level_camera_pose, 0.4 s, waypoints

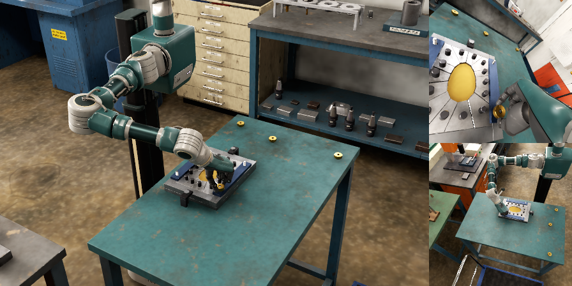R -9 936 1234, 0 100 1, 87 0 48, 9, tips 2 30 123, 19 62 125, 7 45 63, -10 43 56, -22 41 51. Base. Camera 993, -1 53 85, 100 3 0
R498734558500600501587500548009t500500500i500500500m500500500r500500500l500500500 B500500500

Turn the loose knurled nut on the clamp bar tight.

R498734558500600500588500548018t504492500i500508500m500500502r500499501l501500501
